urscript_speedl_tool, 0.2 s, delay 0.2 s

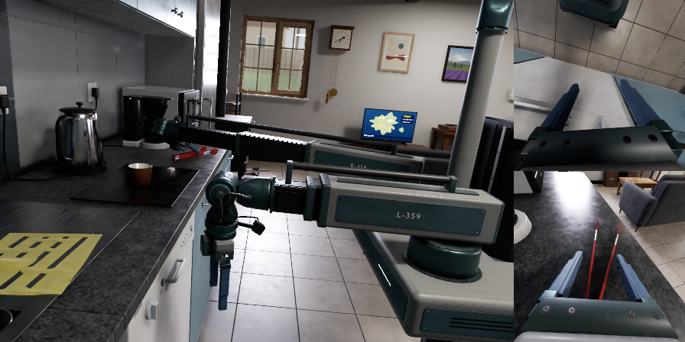R -272 350 1620, 34 48 81, 92 0 -39, 64. L -50 472 720, 0 100 0, 32 0 -95, 80. Camera 1267, 2 25 97, 100 -8 0

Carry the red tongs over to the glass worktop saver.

speedl(in_tool([-0.022, 0.003, 0.002, 0.00, -0.11, -0.03]), a=5) # right
rq_move(178) # right
speedl(in_tool([0.000, 0.000, 0.000, 0.00, 0.00, 0.00]), a=5) # left
rq_move(0) # left
